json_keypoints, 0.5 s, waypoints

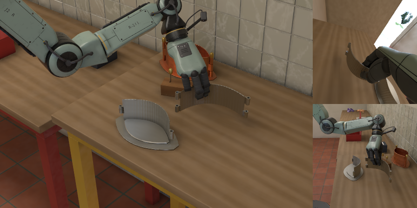R 671 -69 106, 19 -6 -98, -21 -98 2, 0, tips 20 47 148, 30 64 150, 8 64 150, -13 51 67. Camera 45 -1173 928, 33 76 -56, 91 -42 -3
{"arm": {"points": [648.4, -61.8, 223.4, 672.8, -59.1, 105.5, 668.6, -78.7, 105.9], "thumb": [19.6, 46.9, 147.9], "index": [30.2, 64.1, 149.7], "middle": [8.1, 63.8, 149.6], "ring": [-13.5, 51.3, 67.1]}}

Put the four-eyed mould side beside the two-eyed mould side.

{"arm": {"points": [612.9, -81.9, 246.5, 633.4, -69.9, 128.4, 640.8, -89.1, 129.6], "thumb": [20.9, 65.2, 141.0], "index": [28.7, 54.7, 146.1], "middle": [7.4, 54.6, 145.1], "ring": [-13.5, 51.3, 67.0]}}
